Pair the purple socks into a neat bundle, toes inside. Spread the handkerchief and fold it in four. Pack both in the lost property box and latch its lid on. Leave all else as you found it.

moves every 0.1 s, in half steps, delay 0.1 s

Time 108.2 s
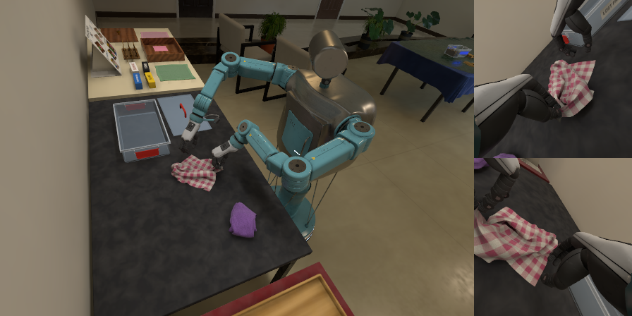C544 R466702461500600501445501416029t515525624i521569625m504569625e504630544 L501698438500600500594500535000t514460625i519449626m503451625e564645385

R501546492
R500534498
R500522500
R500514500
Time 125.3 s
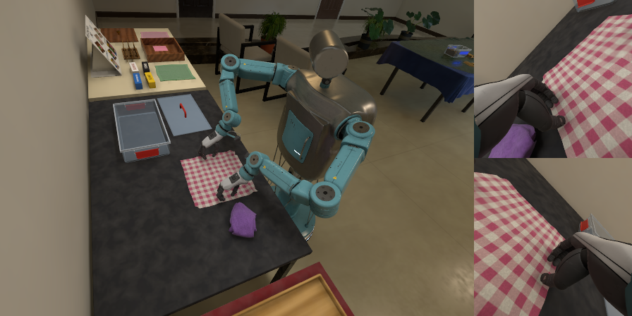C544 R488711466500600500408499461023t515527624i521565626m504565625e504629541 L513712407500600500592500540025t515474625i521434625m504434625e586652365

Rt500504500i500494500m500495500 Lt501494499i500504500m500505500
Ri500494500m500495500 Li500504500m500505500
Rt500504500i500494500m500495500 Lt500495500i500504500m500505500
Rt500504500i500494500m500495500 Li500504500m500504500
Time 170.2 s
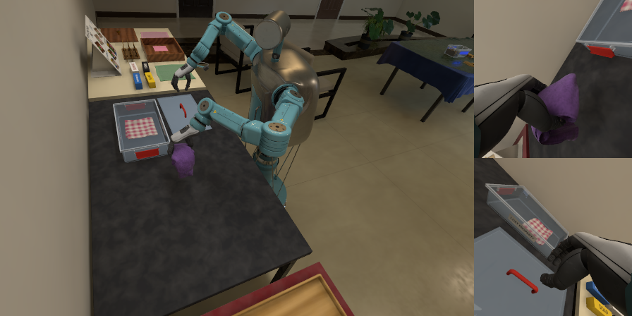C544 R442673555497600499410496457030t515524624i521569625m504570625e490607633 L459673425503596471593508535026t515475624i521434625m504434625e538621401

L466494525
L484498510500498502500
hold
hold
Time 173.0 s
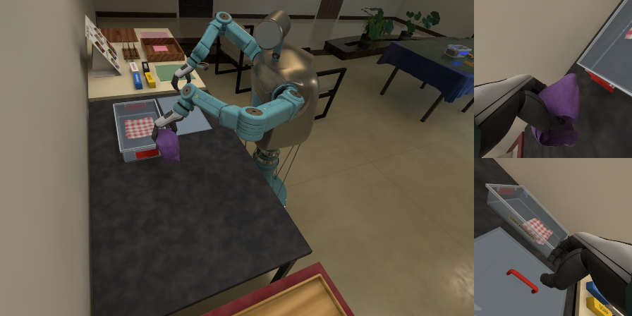C544 R442674555497600499410496457030t515524624i521569625m504570625e490607633 L441667439499598478592509539026t515475624i521434625m504434625e521617412

L429482570513500506500
L430488575513500506500e445498561
L432496577511502506500e446498567
L432498579511502506500e449502571
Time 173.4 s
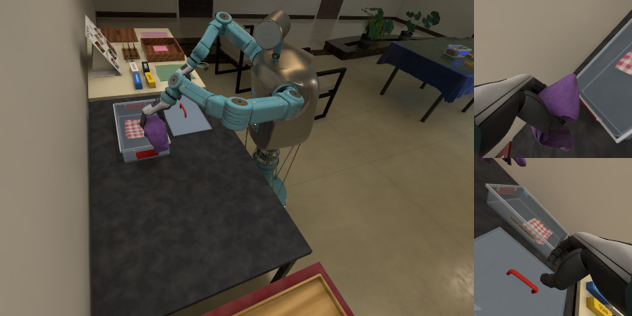C544 R442674555497600499410496457030t515524624i521569625m504570625e490607633 L426665455496599487591509540026t515475624i521434625m504434625e509617425

L433500581511500506500
L436504579509500505500
L442512578509500505500
L448516579509500505500
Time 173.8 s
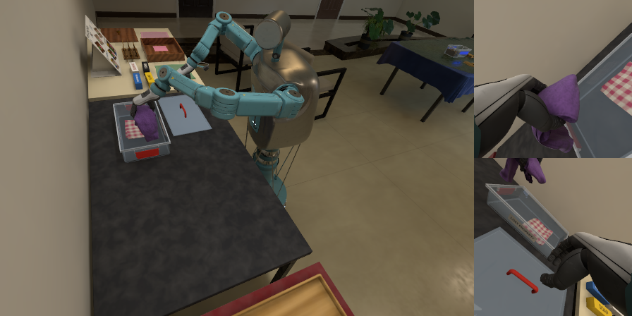C544 R442674555497600499410496457030t515524624i521569625m504570625e490607633 L412666473493600495591508540026t515475624i521434625m504434625e499620443

L456524576507500505500
L463530575505500505500
L465532574505500505500
L467534574505500505500
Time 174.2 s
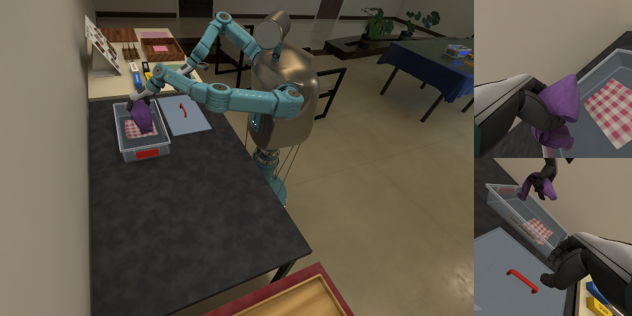C544 R442673555497600499410496457030t515524624i521569625m504570625e490607633 L403671489491600500591509541026t515475624i521434625m504434625e494625461

L472538565505500505500
L478540551505500505500
L485542532506500503500
L491544517506500503500
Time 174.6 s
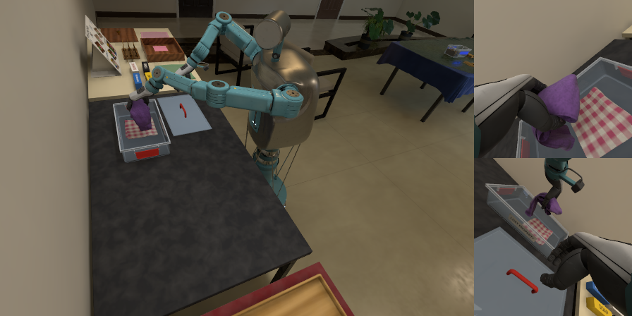C544 R442673555497600499410496457030t515524624i521569625m504570625e490607633 L399680500488599504591509541026t515475624i521434625m504434625e493632477

L498542500506500503500
L506538487506500503500
L510532475506500503500
L513528470504500503500
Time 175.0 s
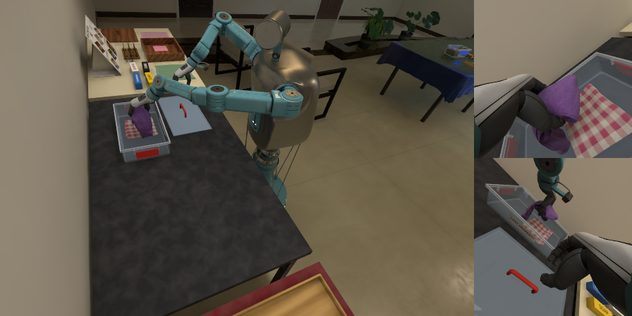C544 R442673555497600499410496457030t515524624i521569625m504570625e490607633 L399688498486599508591509541026t515475624i521434625m504434625e493636471

L513524468
L515522468
L515520466
L515520464498500498500
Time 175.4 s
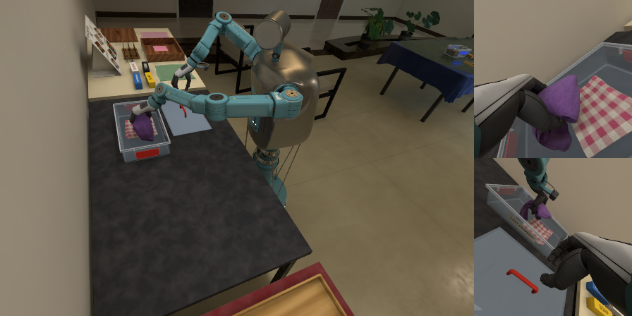C544 R442673555497600499410496457030t515524624i521569625m504570625e490607633 L402693492486599509591510541026t515475624i521434625m504434625e494638460

L515520464496500497500
L515522466496500497500
L515522466494500497500
L513522468494500497500
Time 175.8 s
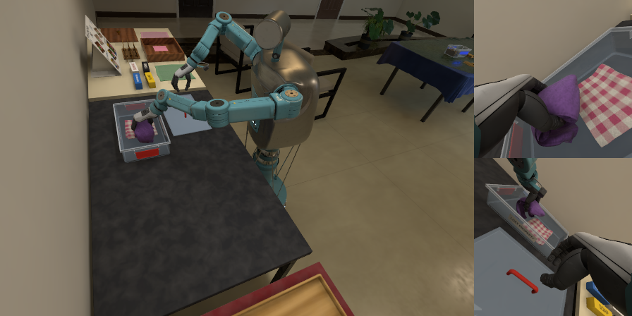C544 R442673555497600499410496457030t515524624i521569625m504570625e490607633 L406698484487599506591509541026t515475624i521434625m504434625e496640452

L512522471494500497500
L512524471494500497500
L512524473494500497500e504502484
L510524475492500497500
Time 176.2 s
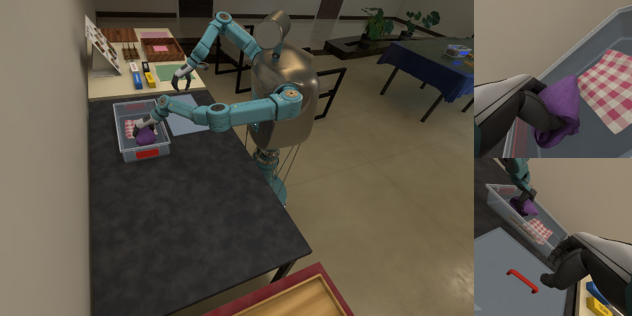C544 R442674555497600499410496457030t515524624i521569625m504570625e490607633 L408703478489599501591509541026t515475624i521434625m504434625e497642448

L509522481492500497500
L508522485494500497500
L506520487496500497500
L504516488496500499500
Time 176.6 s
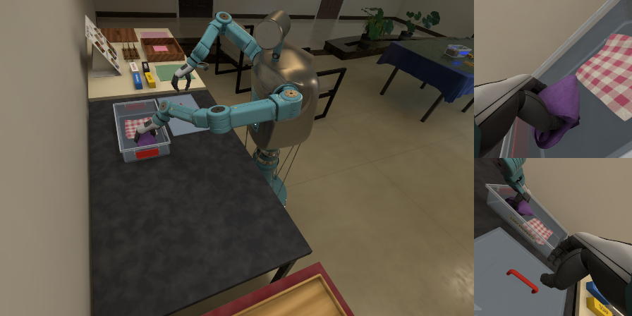C544 R442673555497600499410496457030t515524624i521569625m504570625e490607633 L410707474491600497591509540026t515475624i521434625m504434625e497643447

L501508494
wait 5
L500500500
Lt500503501i501495502m500498501
Lt500514502i501482503m500487502
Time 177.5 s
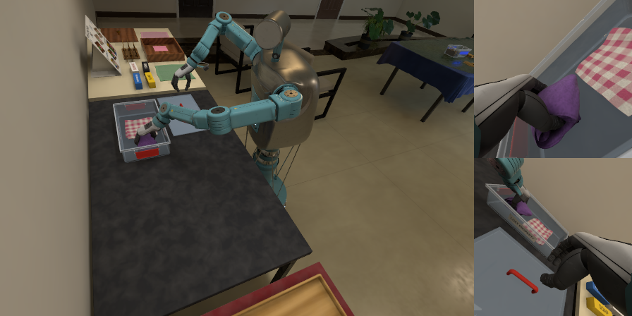C544 R442673555497600499410496457030t515524624i521569625m504570625e490607633 L410708473491600496591510540028t515476624i521433625m504434625e498644447

Lt500525501i502473501m501476502
Lt501528499i502468498m502472501
Lt501521498m502473499
Lt500513497i501488497m501483498
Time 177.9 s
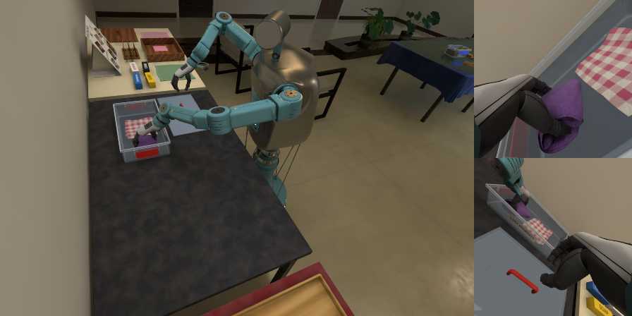C544 R442673555497600499410496457030t515524624i521569625m504570625e490607633 L410708473491600496591510540082t515502625i523401626m506408628e498644447

Lt500508498m500490498
hold
hold
hold
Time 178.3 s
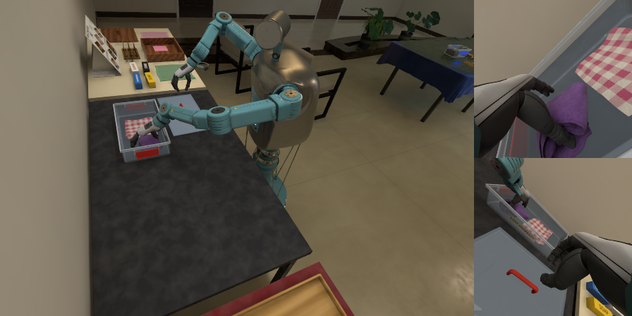C544 R442673555497600499410496457030t515524624i521569625m504570625e490607633 L410708473491600496591510540096t515512623i524397625m506394625e498644447

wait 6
Lt499500500
hold
hold
hold
Rt500498501i500502501
Rt499490502i501512502m500506501
Rt499477502i502523502m501519503
Rt500470499i502531498m502530501
Rt501473497m502529499
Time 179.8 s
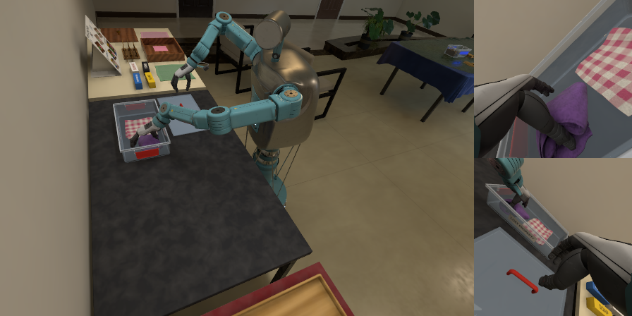C544 R442673555497600499410496457061t514509627i522587628m505582627e490607633 L410708473491600496591510540096t515512623i524397625m506394625e498644447

Ri501514497
Rt500493498
Rm500503499
hold
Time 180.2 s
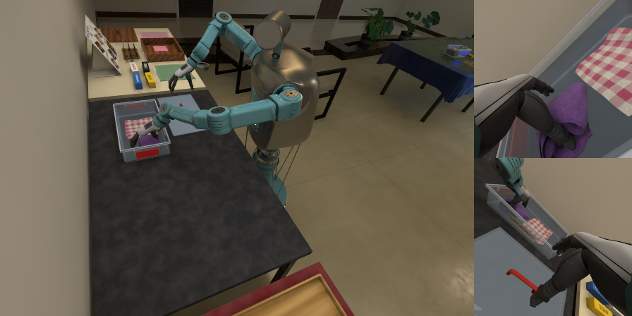C544 R442673555497600499410496457096t515488623i524606624m506606626e490607633 L410708473491600496591510540096t515512623i524397625m506394625e498644447

Rt500508501i500493501m500497499 L500496500t500497501i500503500m500504500
Rt500514501i500487501m500491500 L500480500t500496501i500504500m500505500
Rt500515501i500486501m500487500 L500464500t500496501i500502500
Rt500513500i500488500m500487500 L500450500t500495501m500505500
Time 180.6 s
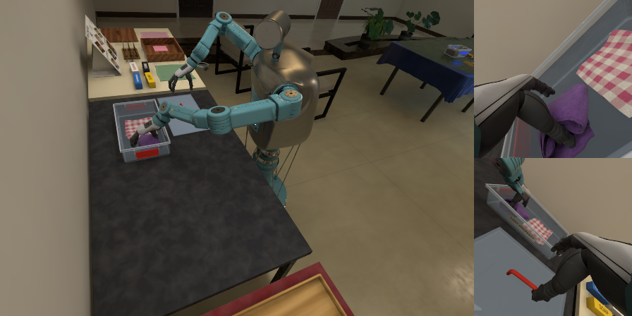C544 R442673555497600499410496457080t515501624i524594625m506598625e490607633 L410704473491600496591510540092t515508624i523404627m506398625e498642446

Rt500512500i500488500m500488500 L500440500
Rt500514500i500489500m500488500 L500434500i501496498e498460490
Rt500513500i500489500m500488500 L502434498t500498500i501493498
Rt500510500i500490500m500488500 L507436495500502498500t500501500i501492498
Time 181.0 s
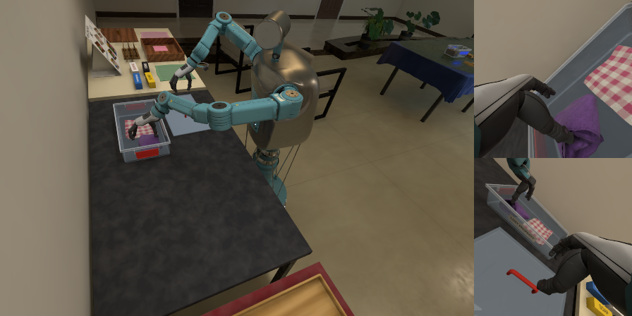C544 R442674555497600499410496457050t515516624i524580626m506582625e490607633 L410691473491600496591510540087t515505625i523404627m506402625e497634444

R500500500t500502500i500495500m500490500 L514440486500506498500t500500499i500497498
R500502500t500502500i500496500m500495500 L528450472500510500500
R500504500t500500499m501500500 L544462460500516502500t500499500
R500506500t500509498i500494499m500498499 L560476446500522500500e556480405
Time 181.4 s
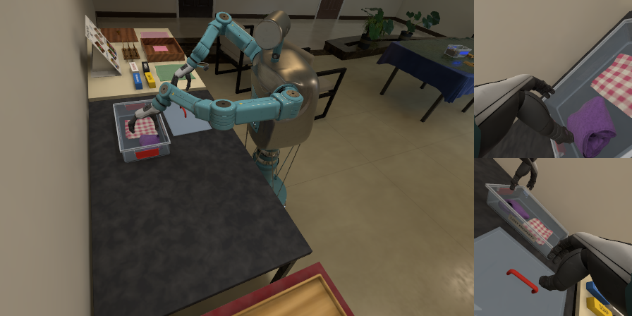C544 R442674555497600499410496457038t515520624i524573626m506574625e490607633 L416680468491599497594510533088t515505624i524401625m506402625e502629433

R500506500t500501500i500499500m500499500 L570482436500528500500e569480401
R500506500t500505500i500497500m500496500 L575486430500528500500
R500504500t500497501i500502500m500500501 L575486430500528500500
R502506502 L573488432500528500500
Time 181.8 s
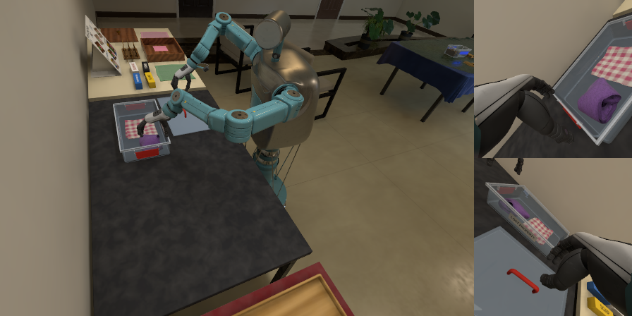C544 R442675555497600499410496457032t515524624i524570625m507571625e490608633 L432677454489599498598511514088t515505625i524401625m506402625e519626413

R500506502 L566490437500526500500
R500504500 L556492450500522500500
R500504500 L542492464500516498500
L521496481500508498500
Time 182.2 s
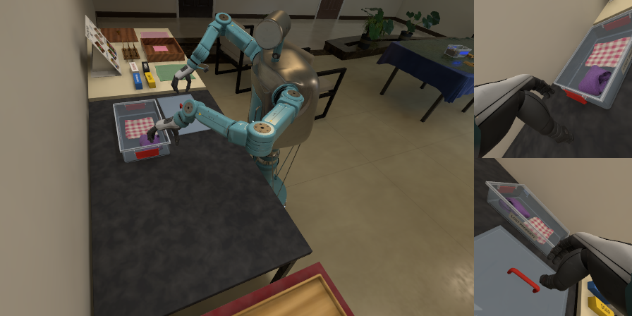C544 R442676555497600499410496457036t515522624i524572625m506572626e490608633 L444675443489599500599511498088t515504625i524401625m506402625e534627402

hold
L500500500
hold
hold
R500512500
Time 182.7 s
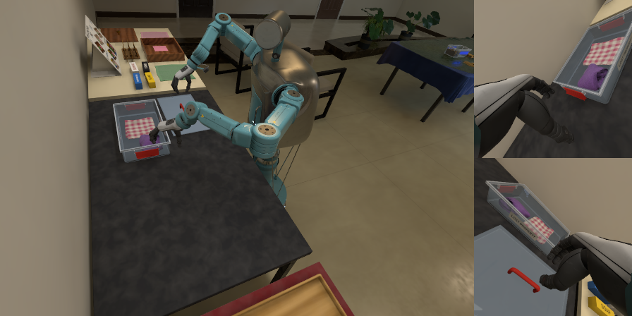C544 R442676555497600499410496457036t515522624i524572625m506572626e490608633 L445675442489599500599511497088t515504625i524401625m506402625e535627402

R500532500
R500552500
R500564500
R500570500
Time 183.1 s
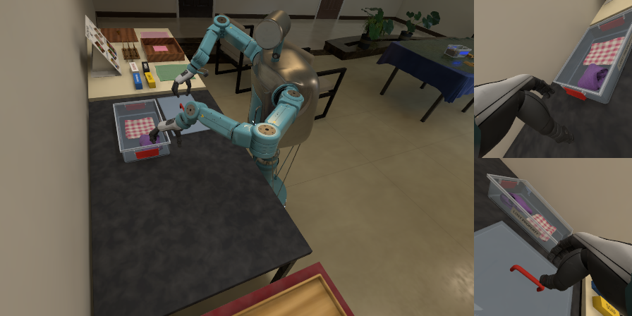C544 R442686555497600499410496457036t515522624i524572625m506572626e487614632 L445675442489599500599511497088t515504625i524401625m506402625e535627402

R500570500e485532492
R500562500
R500552498
R500542500498500502500e496540501
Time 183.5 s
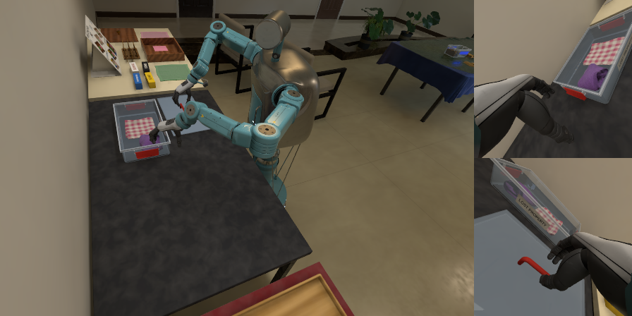C544 R442699555497600499410497457036t515522624i524572625m506572626e484621630 L445675442489599500599511497088t515504625i524401625m506402625e535627402

R500530500e501536508
R500518502500500500500e501522506
R500506500
hold
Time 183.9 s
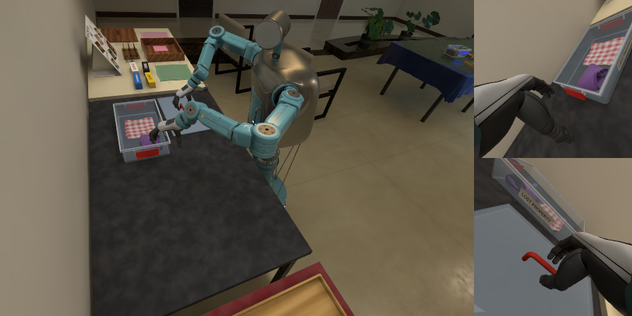C544 R442704555496600498410496457036t515522624i524572625m506572626e484626631 L445675442489599500599511497088t515504625i524401625m506402625e535627402

hold
hold
Rt500504500i500497500m500496500
Rt500505500i500496500m500494500
Ri500496500
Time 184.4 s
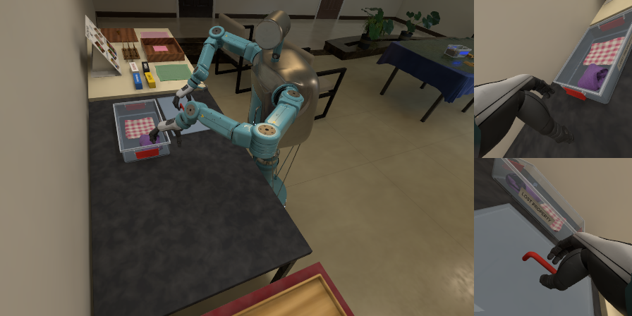C544 R442703555496600498410496457030t515524624i524570625m506569626e484626631 L445675442489599500599511497088t515504625i524401625m506402625e535627402

Rt500504500i500496500m500494500
Rt500504500i500496500m500494500
Rt500504500i500496500m500494500
Rt500504500i500496500m500494499
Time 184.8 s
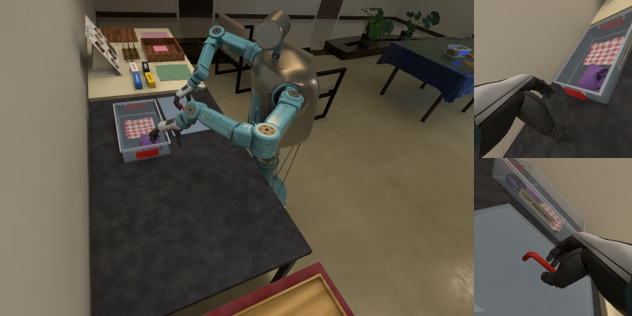C544 R442703555496600498410496456020t516529624i524565625m506562626e484626631 L445675442489599500599511497088t515504625i524401625m506402625e535627402

Rt500504500i500496500m500494499
Rt499504500i500496500m500495500
Rt499504500i500496500m500501500
Rt500499500i500496500m500502500
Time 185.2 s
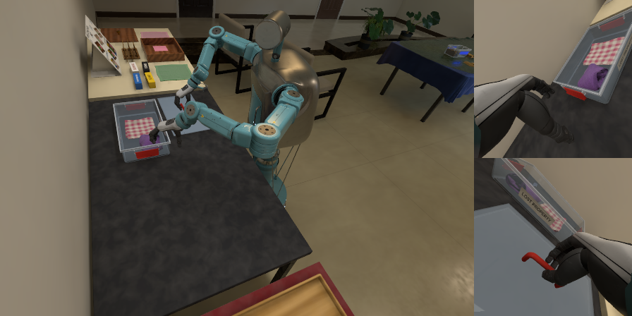C544 R442703555496600498410496456011t515533625i524560625m506558625e484626631 L445675442489599500599511497088t515504625i524401625m506402625e535627402

Rt500499500i500496500
Ri500495500
Rt500503500i500499500m500499500
Rt501511497i499497498m500495498
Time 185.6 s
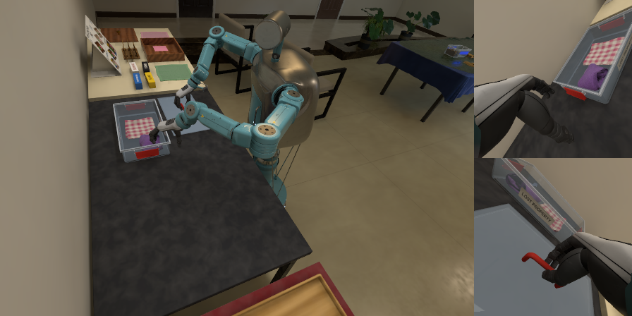C544 R442703555496600498410496457011t515532625i524557626m506559625e484626631 L445675442489599500599511497088t515504625i524401625m506402625e535627402

Rt502518494i498494497m499492497
Rt502520493i498491496m499492496
Rt502518493
Ri498490496m500492496
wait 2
R500492500
